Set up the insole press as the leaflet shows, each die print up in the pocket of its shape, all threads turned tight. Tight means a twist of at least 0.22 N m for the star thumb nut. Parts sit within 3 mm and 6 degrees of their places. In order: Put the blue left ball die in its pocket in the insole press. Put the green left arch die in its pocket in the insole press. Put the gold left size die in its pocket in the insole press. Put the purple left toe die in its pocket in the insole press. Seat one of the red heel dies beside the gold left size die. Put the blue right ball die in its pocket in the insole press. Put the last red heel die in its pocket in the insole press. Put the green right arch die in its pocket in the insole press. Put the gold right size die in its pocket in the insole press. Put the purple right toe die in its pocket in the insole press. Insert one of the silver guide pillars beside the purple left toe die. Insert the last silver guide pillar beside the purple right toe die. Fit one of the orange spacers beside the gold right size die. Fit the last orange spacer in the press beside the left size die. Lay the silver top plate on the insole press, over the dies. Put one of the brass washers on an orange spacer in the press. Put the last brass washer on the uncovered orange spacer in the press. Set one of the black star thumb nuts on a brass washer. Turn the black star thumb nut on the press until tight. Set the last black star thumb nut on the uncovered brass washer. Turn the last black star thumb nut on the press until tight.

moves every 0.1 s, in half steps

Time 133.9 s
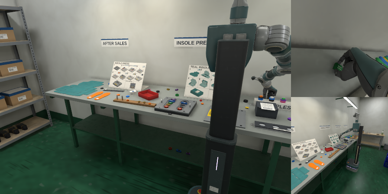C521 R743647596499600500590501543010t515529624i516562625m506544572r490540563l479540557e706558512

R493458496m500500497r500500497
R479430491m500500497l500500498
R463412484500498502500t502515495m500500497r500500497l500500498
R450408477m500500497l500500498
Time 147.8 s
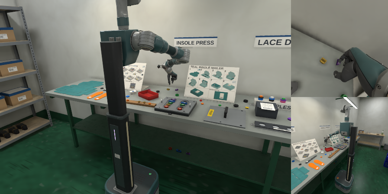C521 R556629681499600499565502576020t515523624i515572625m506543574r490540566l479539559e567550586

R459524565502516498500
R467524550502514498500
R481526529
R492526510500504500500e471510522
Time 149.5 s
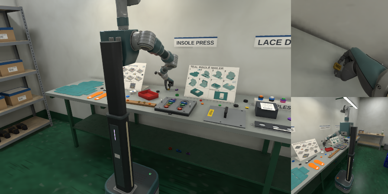C521 R551647691499600499572501569011t515528624i515565625m507543574r490540566l479539559e548561599

Rt501504499i501496499
Rt501509498i501491497m500500497r500501498l500500498
Rt502515496i502485495r500500497l501500497
Ri502486495m500500497
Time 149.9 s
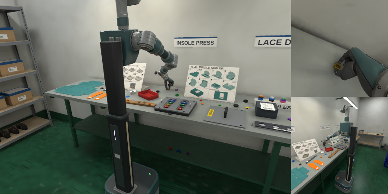C521 R551647691499600499572501569008t515531624i515563625m507543572r491540564l479539558e548561599

R497494497t501516495i502485495m500500497r500500497l501501497
R497476495m500500497r500500497
R497452493500494500500m500500497l500500498
R496422483500478500500m500500497r499500497l500500498e563456473
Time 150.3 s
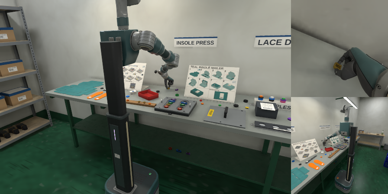C521 R551643690499600499571501570007t515531624i515563625m507543568r491540560l479540555e552559598

R497404469500460500500e586440455
R497414450500442502500m500500497r500501497l500501498e590440436
R495436438498428502500e581446428
R497460432498422500500e570446425
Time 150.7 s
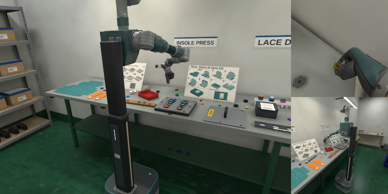C521 R551626681500600499539501592007t515531624i515563625m507543565r490541557l479541552e569547585

R497476430500422500500m500501498r499501499l500501499
R501486429500428502500
R504492427500432502500e534444456
R508494428500438502500m500501500r500502499e528440465
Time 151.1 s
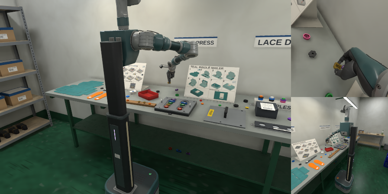C521 R551622666500600499487501599008t515531624i515563625m507544563r490541556l478542551e579536572

R509496430500444500500e523460462
R509498430500448500500e518496447
R507496422500446500500e514530425
R508496406500438502500e512538417
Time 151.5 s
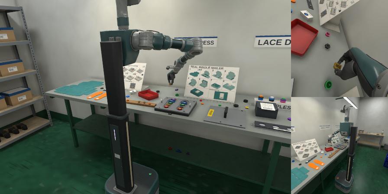C521 R554622651501600499450501587008t515531624i515563625m507545563r490543556l478542551e583533561

R512494390500430500500e510526416
R514488382500424500500e508506424
R511486375500422500500
R509488377498420500500
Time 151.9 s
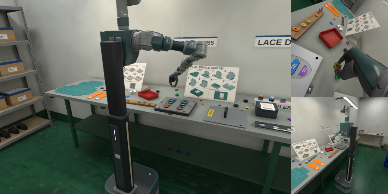C521 R557620627501600501413500550008t515531624i515563625m507545563r490543556l478542551e585536544

R509492377498420500500
R510496381498420500500
R511502386498420500500
R511510392498420500500e500488480
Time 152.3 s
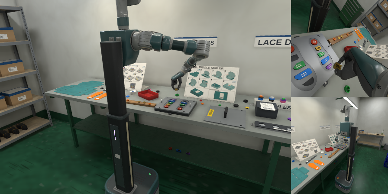C521 R559619602500600502400500495008t515531624i515563625m507545563r490543556l478542551e585534534

R511518396498420500500
R511526402496420499500
R510534406496422499500
R511542414498426498500
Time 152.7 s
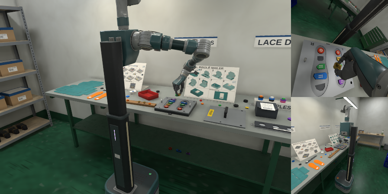C521 R561624582499600501419500442008t515531624i515563625m507545563r490543556l478542551e585533530

R510548424498432498500
R509550441498442498500
R506548456498456500500
R502542474498474500500e499512512
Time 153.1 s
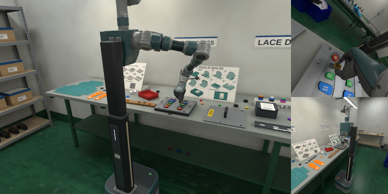C521 R563633570499600501447500415008t515531624i515563625m507545563r490543556l478542551e584536530

R501532486500488498500e499510512
R499516496500494498500e500504508
hold
hold
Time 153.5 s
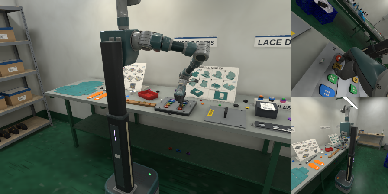C521 R563639567499600501455500411008t515531624i515563625m507545563r490543556l478542551e584537532

hold
R498500500
R498504500500502500500
R498508500
R498510500
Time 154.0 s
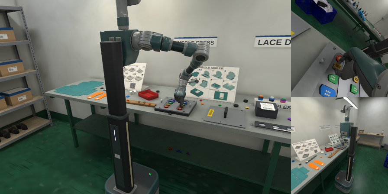C521 R564640567499600500454500411008t515531624i515563625m507545563r490543556l478542551e584537532

R498508500
R498506500
R498506500
hold
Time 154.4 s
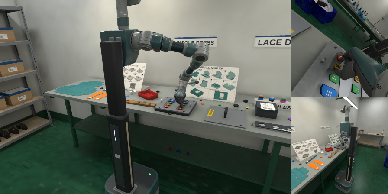C521 R564641567499600500454500411008t514531624i515563625m507545563r490543556l478542551e584538533

hold
Rt502514496i502487496
Rt501507498i501494498
Rt500499500i500501500
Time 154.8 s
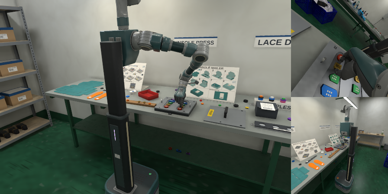C521 R564642567499600500454500411008t515531624i515563625m507545563r490543556l478542551e584538533

Rt500499500
Rt500498500i500501500
Ri500501500
Ri500501500
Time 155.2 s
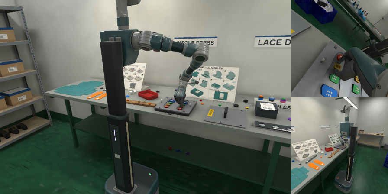C521 R564642567499600500454500411011t514529624i515564625m507545563r490543556l478542551e584538533

R496488499i500501500
R496470499
R496458499t500499500m500499502r500499502l500499501
R496458499i500501500m500499505r500498504
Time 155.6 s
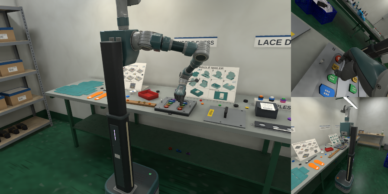C521 R564637567500600501454500411012t514528624i515565625m507545563r490543556l478541551e584536531

R496470499t501498500m500500506r500497505l501498505
Ri500501501r500499506l501499504
Rm499501504
Rm499500502r500501503l500500502
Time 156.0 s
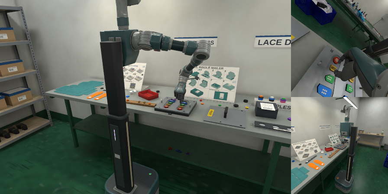C521 R564633567499600500454500411015t515526624i515567626m507545570r490541563l479540556e584534529

Rm500500502r500500502
R498498500m500500502r500500502l500500502
Rl500500502
Rm500500502e501504496
Re500510490
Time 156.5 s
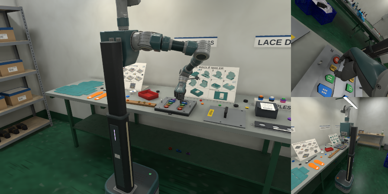C521 R564633567499600500454500411014t515527624i515567626m506545573r490541566l478539559e584535529

R496498499m500499501e501512488
Rm500499501e501514488
Re499518485
Re500520484
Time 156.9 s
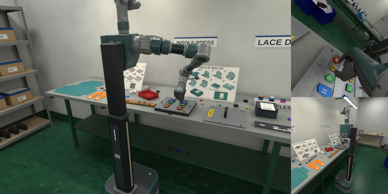C521 R564633567500600501454500411014t515527624i515567626m506544574r490541566l478540559e584538527

R496498499e500522484
Re500524480
Re498528481
Re498530481
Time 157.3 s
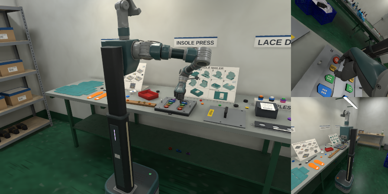C521 R564633567500600501455500411014t515527624i515567626m506544574r490541566l478540559e584543523

Re498530481
Re496532479
Re498530481
R496500499e497530485
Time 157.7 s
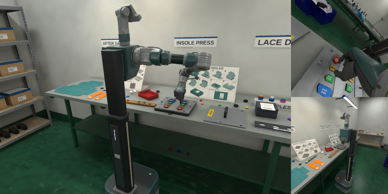C521 R564633567500600500455500411014t515527624i515567626m506544574r490541566l478540559e583550520

Re497530485
Re497530485
R496500499e497530485
Re497530487
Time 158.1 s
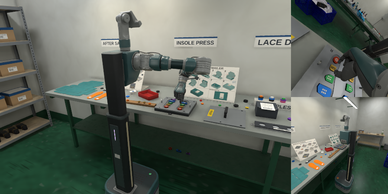C521 R564633567500600500455500411014t515527624i515567626m506544574r490541566l478540559e583556517

Re496526489
Re498520491
R498502500e498518491
Re499514494
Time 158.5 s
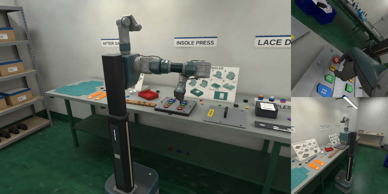C521 R564633567500600500455500411014t515527624i515567626m506544574r490541566l478540559e582561515

hold
hold
R496500499
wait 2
R496498501500504500500
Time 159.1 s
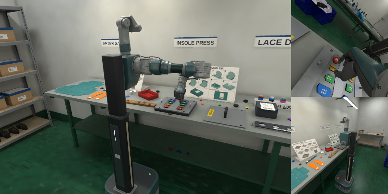C521 R564633567500600500455500411014t515527624i515567626m506544574r490541566l478540559e582562515

R490490510500516500500
R483480523500530500500t500497501i500503500
R475472538500550500500
R471468547498568498500
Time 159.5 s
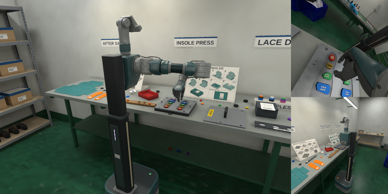C521 R561629572500600500437500423017t515524625i515569626m506544574r490541566l478540559e583562516

R473466549497576495500t500499500
R473470549495576497500
R477472548494576499500
R481476547496578499500
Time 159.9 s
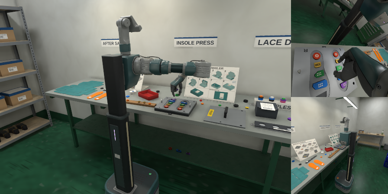C521 R556623582501600496405500467018t515523625i515570626m506544574r490541566l478540559e583561517

R484478546496578499500
R486482544496578499500
R491484543496576499500
R493486541496576501500
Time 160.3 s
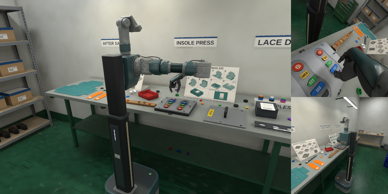C521 R554619592499600492403501523018t515523625i515570626m506544574r490541566l478540559e582560513

R495486542496578501500
R497488542498578502500
R497490542497578503500
R499490543497576503500
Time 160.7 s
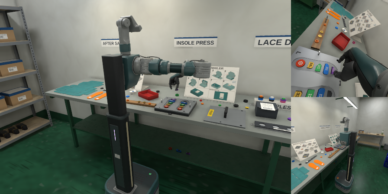C521 R553616601492599491430501572018t515523625i515570626m506544574r490541566l478540559e580559509

R499490543497576503500
R501492543499578504500
R500494545499578504500
R501494549499578506500
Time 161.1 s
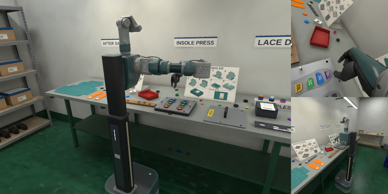C521 R554615610486599496479501598019t515523625i515570626m506544574r490541566l478540559e580559508

R502496556501578506500
R503498562501578506500
R505498571501578506500
R508500584503578507500e526502598
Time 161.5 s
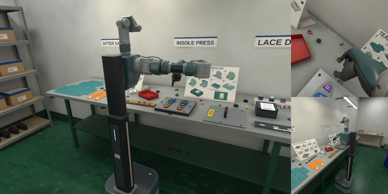C521 R555614624481598506534501594019t515523625i515570626m506544574r490541566l478540559e584562519

R511506599505576507500
R514508612507576506500
R518516614507576506500
R522522613509576506500
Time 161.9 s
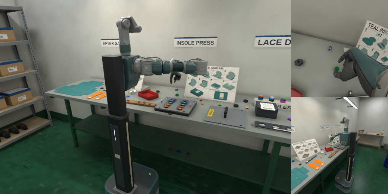C521 R559616647483596520578501563019t515523625i515570626m506544574r490541566l478540559e587564547

R524526604509576504500
R523530593508578502500e461532631
R523530581508578500500e453528623
R525534573508578500500e444528615
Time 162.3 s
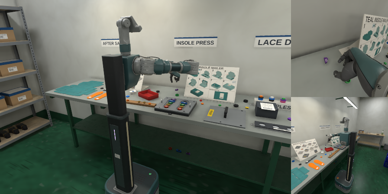C521 R565622668495594533599501513019t515523625i515570626m506544574r490541566l478540559e580570574

R526538567506578499500e435532609
R523538562504576499500e423534606
R519542553502568498500e420530593
R514544540502554498500
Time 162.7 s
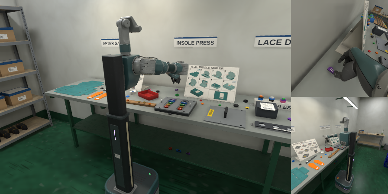C521 R571630682513593534592501461019t515523625i515570626m506544574r490541566l478540559e565576596

R509540524502536498500
R506534511500522500500
R502520502500510500500
hold
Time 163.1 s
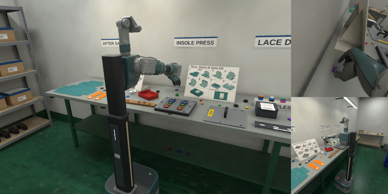C521 R573638685520593531583501444019t515523625i515570626m506544574r490541566l478540559e556580604

hold
R498500500
hold
R498506500
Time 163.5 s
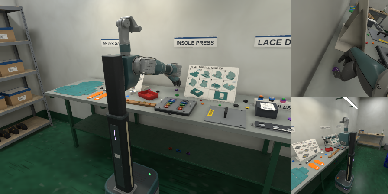C521 R573638685520593531583501444019t515523625i515570626m506544574r490541566l478540559e556580604

R498518500500502500500
R498530500
R498534500
R498530500
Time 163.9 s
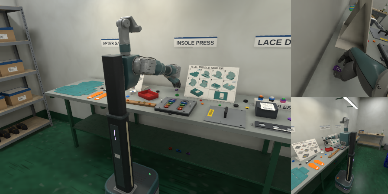C521 R573643685520593531582501443019t515523625i515570626m506544574r490541566l478540559e554583604

R498526498
R497518497
hold
R498500500
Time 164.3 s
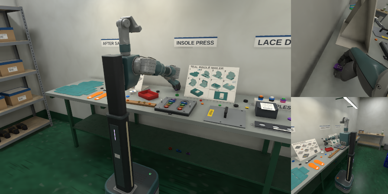C521 R573647685520593531582501443019t515523625i515570626m506544574r490541566l478540559e553585604

Rt500504500i500496500
Rt500509500i500490500
Rt500511500i500493500
Rt500505500i500493500
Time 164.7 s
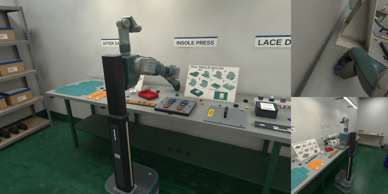C521 R573648685520593531582501443008t515531625i515563626m506544574r490541566l478540559e553585604

Rt500502499i500494498
Rt501508497i502487496m500500498r500500499l501500499
R498494498t502515495i503484494m500500497r500500497l501500497
R497476497t502518494i503484494m500500497
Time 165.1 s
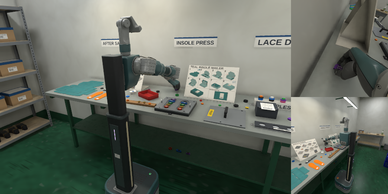C521 R573647685520593531582501443007t515530624i516560625m507544572r490541564l479540557e553585604

R493454496m500500497r500500497l501500498
R485432493m500500497r500500497l500500498e517468498
R477424485i502483494m500500497l500500498e522462495
R477436464500504500500m500500497r500500497l500500498
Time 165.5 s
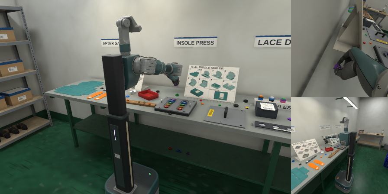C521 R570633683520593531582501443007t515531624i515560625m507544568r490541560l479540554e557579603

R483464449
R486494452m500500497r500501497l500501498
R485512466500498500500
R487514483m500500497l500501498
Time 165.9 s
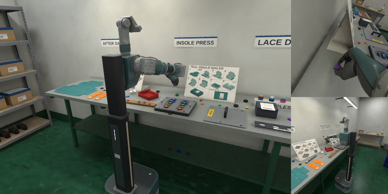C521 R568631675520593531582501443007t515531624i515561626m507544565r490541558l479540552e563579597

R493504494m500501498r499501498
R497500497498500500500
hold
B499500500
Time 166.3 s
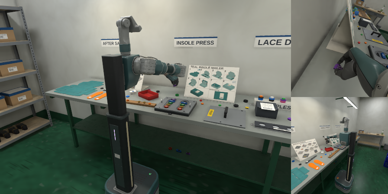C521 R567632674520593530582501443007t515531624i515561626m507545563r490542556l478541551e563580597

B491500500
B478500500
B462499500
B449499499
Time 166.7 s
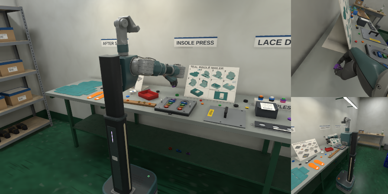C521 R564633668520593530582501443007t515531624i515561626m507545563r490542556l478541551e560580589

B441499499
B440499500
B444499500
B454499500
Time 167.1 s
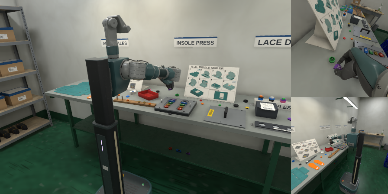C521 R550632642520593531582501443007t515531624i515561626m507545563r490542556l478541551e548580568

B467500500
B482500500
hold
hold
